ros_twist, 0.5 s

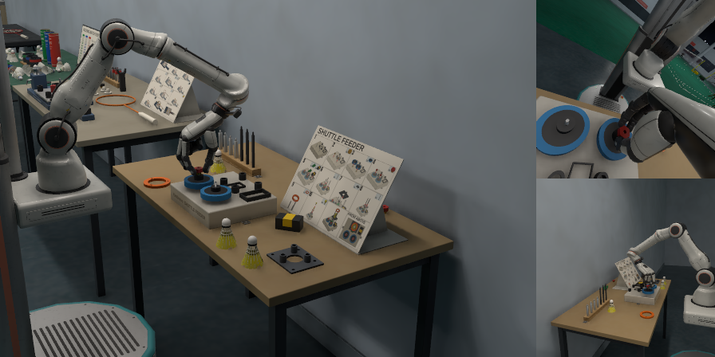R 475 -152 129, 0 -1 -100, -94 33 0, 21, tips 23 46 176, 34 87 178, 8 88 177, -14 61 79, -31 59 72. Base. Camera -448 -2086 875, 49 80 -35, 85 -53 0

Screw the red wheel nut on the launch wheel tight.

twist: {linear: {x: -0.002, y: -0.001, z: 0.001}, angular: {x: 0.00, y: 0.01, z: -0.99}}
gripper: {position: 0.006}
thumb: {thumb_x: -0.001, thumb_y: -0.015, thumb_z: 0.006}
index: {index_x: 0.000, index_y: 0.005, index_z: 0.001}
middle: {middle_x: -0.001, middle_y: 0.004, middle_z: 0.003}
ring: {ring_x: 0.000, ring_y: 0.000, ring_z: 0.000}
little: {little_x: 0.000, little_y: 0.000, little_z: 0.000}
cmd_vel: {linear: {x: 0.000, y: 0.000}, angular: {z: 0.000}}
